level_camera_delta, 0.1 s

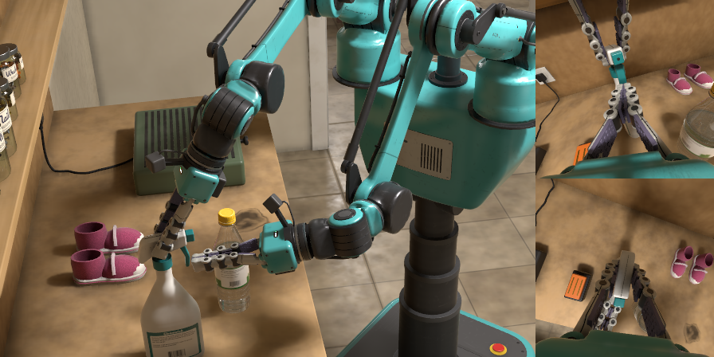R -224 853 1197, -50 86 -11, -22 0 98, 23. L -161 905 1205, -98 20 3, 3 -1 100, 0. Camera 1110, -3 53 85, 100 5 0

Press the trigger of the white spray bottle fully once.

R500500500500500499527 L513498500500500500500
